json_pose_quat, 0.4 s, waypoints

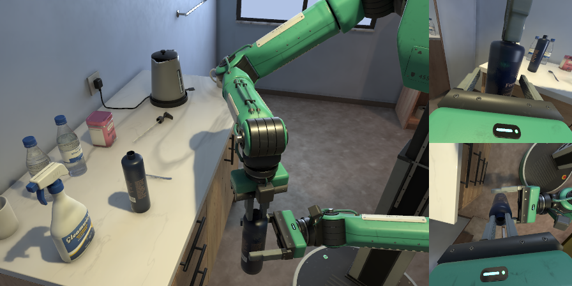R 536 -231 309, -1 0 -100, -84 54 1, 22. L 544 -237 222, 78 -63 1, -63 -78 -1, 90. Camera 951 36 850, -59 -56 -58, -69 73 0
{"right": {"position": [0.536, -0.231, 0.309], "rotation": [0.006, 0.479, -0.878, -0.004], "gripper": 0.022}, "left": {"position": [0.544, -0.237, 0.222], "rotation": [0.234, 0.663, -0.235, 0.671], "gripper": 0.090}}

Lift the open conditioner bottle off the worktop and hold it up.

{"right": {"position": [0.536, -0.231, 0.310], "rotation": [0.008, 0.476, -0.879, -0.004], "gripper": 0.017}, "left": {"position": [0.553, -0.244, 0.222], "rotation": [0.234, 0.660, -0.235, 0.674]}}
